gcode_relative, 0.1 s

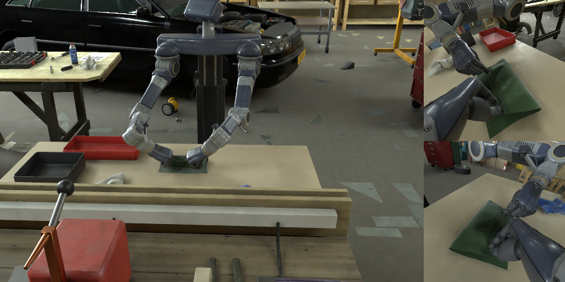R 503 -171 840, -40 2 -92, 4 100 0, 0, tips 10 42 124, 17 48 125, 6 45 62, -10 43 56, -22 41 51. L 514 -30 838, -37 1 -93, 3 100 0, 0, tips 15 -38 125, 17 -52 126, 6 -45 63, -10 -43 56, -22 -42 51. Base. Camera 2168 138 1744, -90 -5 -43, -5 100 -1

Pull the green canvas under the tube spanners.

T1 G91 G1 X-1.1 Y-0.1 Z0.0
T2 G91 G1 X-1.3 Y0.5 Z0.0
